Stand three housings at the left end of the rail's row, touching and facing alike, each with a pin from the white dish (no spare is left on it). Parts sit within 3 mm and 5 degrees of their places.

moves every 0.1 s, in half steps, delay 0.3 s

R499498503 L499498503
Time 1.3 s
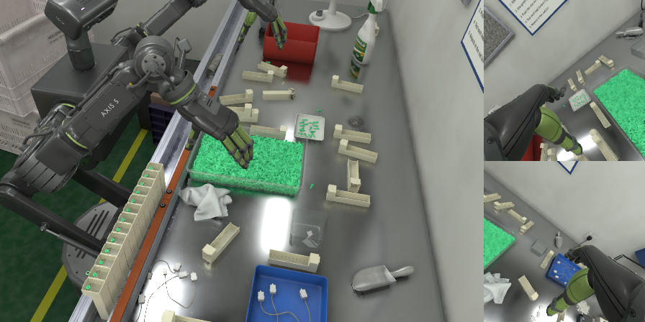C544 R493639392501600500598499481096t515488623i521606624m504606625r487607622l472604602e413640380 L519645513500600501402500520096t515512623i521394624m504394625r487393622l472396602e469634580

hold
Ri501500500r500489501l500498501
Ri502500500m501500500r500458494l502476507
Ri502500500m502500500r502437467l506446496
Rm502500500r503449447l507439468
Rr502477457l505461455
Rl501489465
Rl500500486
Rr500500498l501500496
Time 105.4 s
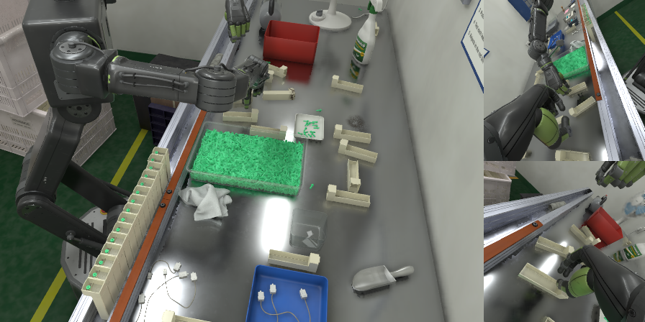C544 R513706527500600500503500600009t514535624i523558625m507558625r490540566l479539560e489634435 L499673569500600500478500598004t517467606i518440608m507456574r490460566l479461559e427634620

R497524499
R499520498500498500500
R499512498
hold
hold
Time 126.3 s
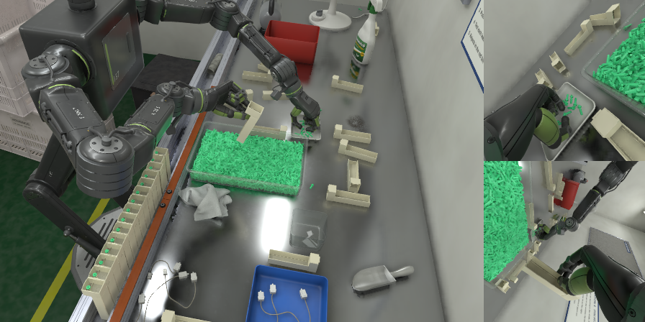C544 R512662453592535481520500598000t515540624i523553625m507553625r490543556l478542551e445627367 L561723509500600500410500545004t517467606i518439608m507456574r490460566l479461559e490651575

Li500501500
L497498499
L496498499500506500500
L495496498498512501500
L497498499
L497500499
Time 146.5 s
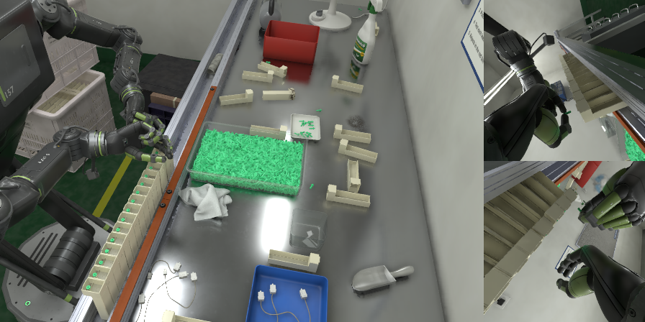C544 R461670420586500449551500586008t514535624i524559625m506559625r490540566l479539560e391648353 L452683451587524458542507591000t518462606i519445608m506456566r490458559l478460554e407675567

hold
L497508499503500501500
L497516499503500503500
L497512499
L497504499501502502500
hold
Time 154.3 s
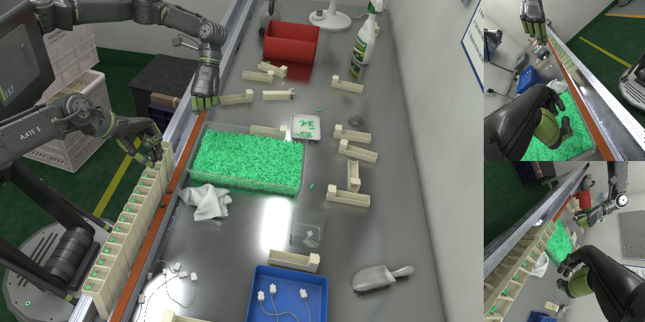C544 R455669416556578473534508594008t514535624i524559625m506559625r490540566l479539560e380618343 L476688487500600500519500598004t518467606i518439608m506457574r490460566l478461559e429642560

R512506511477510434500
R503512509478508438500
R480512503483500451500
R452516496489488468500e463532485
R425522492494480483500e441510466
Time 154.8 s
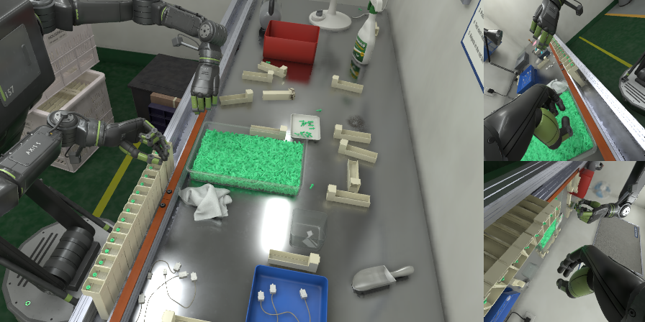C544 R459670418584527454547504588008t514535624i524559625m506559625r490540566l479539560e386642347 L476688487500600500519500598004t518467606i518439608m506457574r490460566l478461559e429643560

R415530498498476494500
R420542520499476498500 L497498499
R434554542500478500500
R445558555498480501500e504542518
R459556563499482498500e521546529
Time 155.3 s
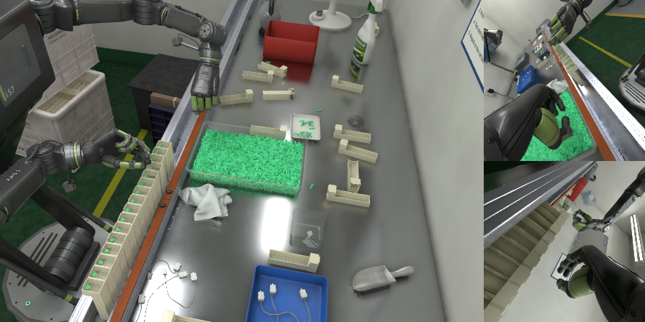C544 R445675419593500463537500593008t514535624i524559625m506559625r490540566l479539560e375652343 L476688487500600500519500598004t518467606i518439608m506457574r490460566l478461559e429643560

R479550571499486498500e535552545
R500544578499490496500e547554560
R519538584498494494500e555554572
R528536586499496496500e555548576
R530532579499496496500
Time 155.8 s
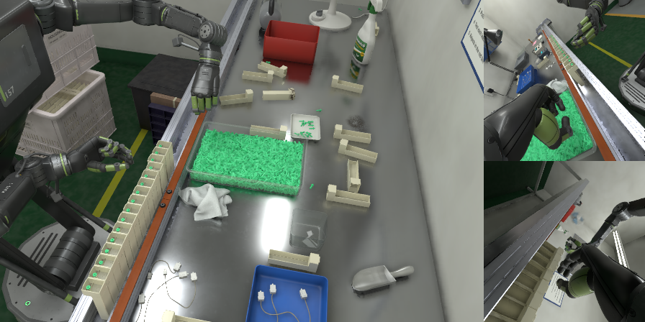C544 R433690435598499480520500598008t514535624i524559625m506559625r490540566l479539560e376664349 L476688487500600500519500598004t518467606i518439608m506457574r490460566l478461559e429643560

R528524562499496496500
R525514536
R524506513
R527500499
R532498493e513484500
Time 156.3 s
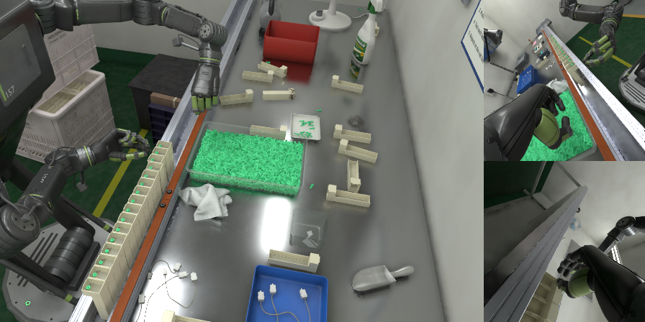C544 R440700457599495484516501599008t514535624i524559625m506559625r490540566l479539560e388677368 L476688487500600500519500598004t518467606i518439608m506457574r490460566l478461559e429643560

R532498493e515484499
R531500491e510488499
R529500492e508490499
R525498491e508488499
R513496495
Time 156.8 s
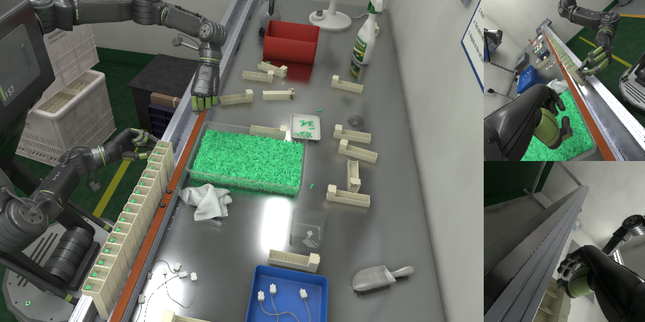C544 R449701458599495484516501599008t514535624i524559625m506559625r490540566l479539560e392675370 L476688487500600500519500598004t518467606i518439608m506457574r490460566l478461559e429643560

hold
R497498499
hold
hold
hold
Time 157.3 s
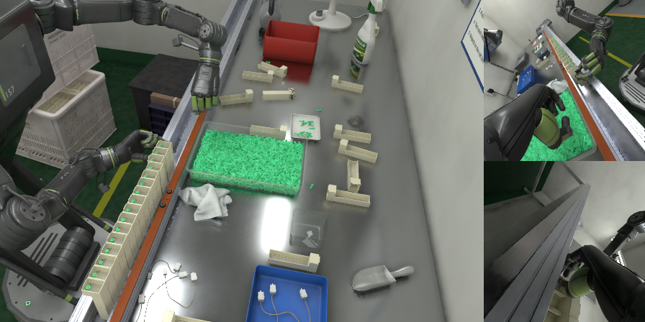C544 R454701457599495484516501599008t514535624i524559625m506559625r490540566l479539560e393673370 L476688487500600500519500598004t518467606i518439608m506457574r490460566l478461559e429643560

hold
R497498497
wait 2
Rt501502500i500498500m500498500
Rt501504500i500496500m500496500
Ri500496500m500496500
Rt500504500i500495500m500495500
Rt500504500i500495500m500495500
Rt499500500i499498500m500499500
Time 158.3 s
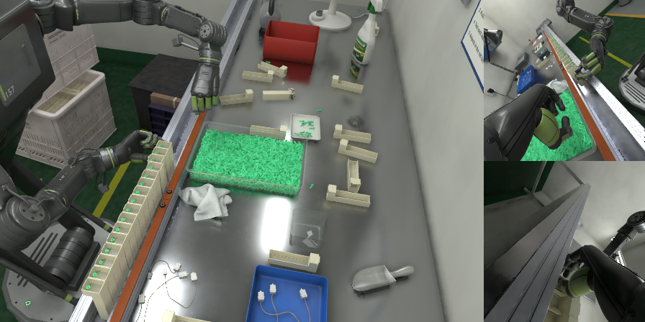C544 R454701456599495484516501599006t515536624i524558625m506558625r490540566l479539560e393673370 L476688487500600500519500598004t518467606i518439608m506457574r490460566l478461559e429643560

Rt500505498i499499499m500499499r500500499l500500499
Rt501511496i498497498m499497497r500500497l500500497
Rt502513495i499496498m499495497
Ri499495498r500500497l501500497
Ri499494498r500500497l501501498
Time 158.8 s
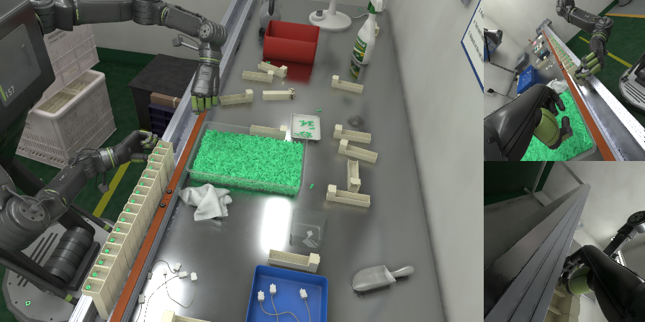C544 R454701456599495484516501599000t515539624i524553626m506553625r490540566l479539559e393673370 L476688487500600500519500598004t518467606i518439608m506457574r490460566l478461559e429643560

Rm500494498l501501498
Rr500500497l500500498
Rt501511496l500500498
R496494499r500500497l500500498
R494492500
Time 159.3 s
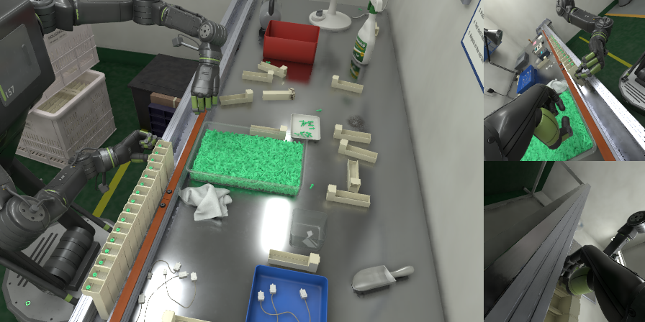C544 R454701456599495484516501599000t515541624i524553625m506553625r491540562l479540555e393673370 L476688487500600500519500598004t518467606i518439608m506457574r490460566l478461559e429643560

R496492499r499501498l500501498
hold
hold
Rr500501499l500501499
R497500499
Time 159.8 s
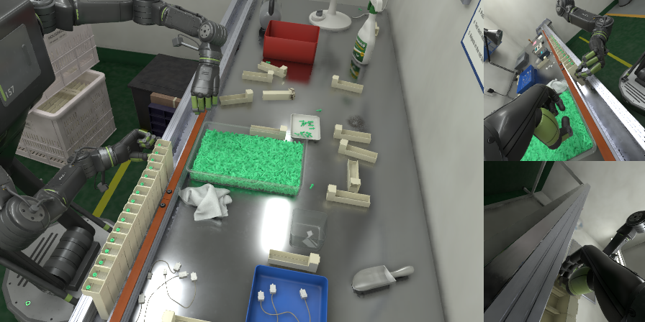C544 R454700456599495484516501599000t515540624i524553625m506553625r490540558l479540552e393673370 L476688487500600500519500598004t518467606i518439608m506457574r490460566l478461559e429643560

R497502499
R497504499r500502499
R497504499
R497502499
R497502499
R497498499
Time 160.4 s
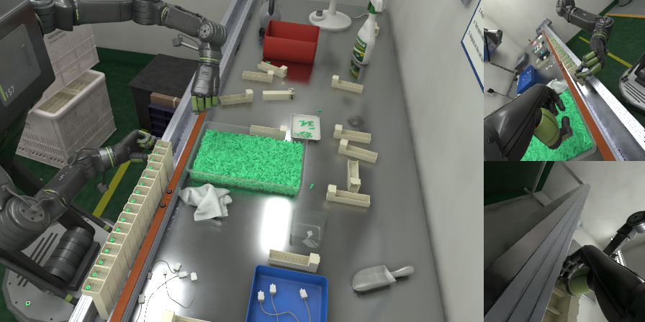C544 R454701456599495484516501599000t515540624i524553625m506553625r490542556l478542551e393673370 L476688487500600500519500598004t518467606i518439608m506457574r490460566l478461559e429643560

hold
hold
hold
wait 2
Rt501509497i499496498m500495497
Rt500504499i500498499m500498499
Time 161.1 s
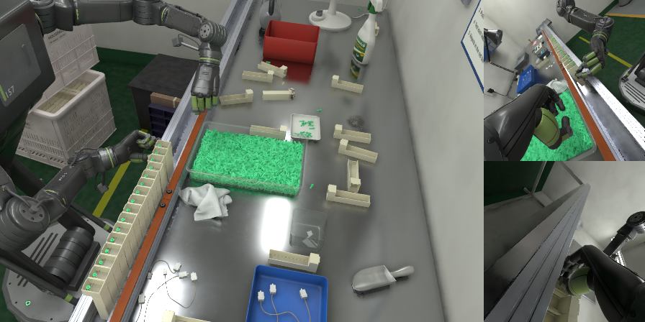C544 R454701456599495484516501599000t515540624i524553625m506553625r490543556l478542551e393673370 L476688487500600500519500598004t518467606i518439608m506457574r490460566l478461559e429643560

Rt500499500i500501500m500501500
Rt500497500i500503500m500503500
Rt500497500i500504500m500504500
Ri500503500
Ri500503500m500503500r500498502l500499502
Rt500499500r500499504l500499503
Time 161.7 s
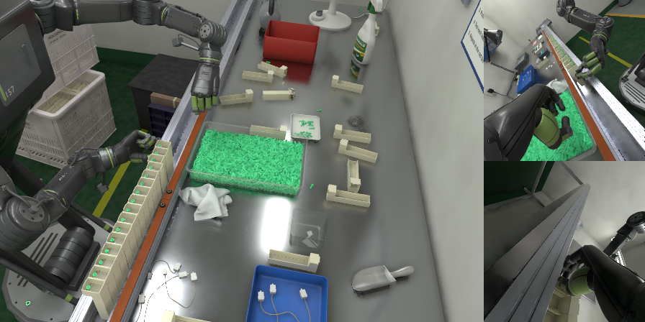C544 R454701456599495484516501599001t515538624i524554625m506554625r490543556l478542551e393673370 L476688487500600500519500598004t518467606i518439608m506457574r490460566l478461559e429643560

Rt500499500r500497505l501498506
Rt500498500r500499506l500499504
Rl500500503
Rr500500504l500500502
hold
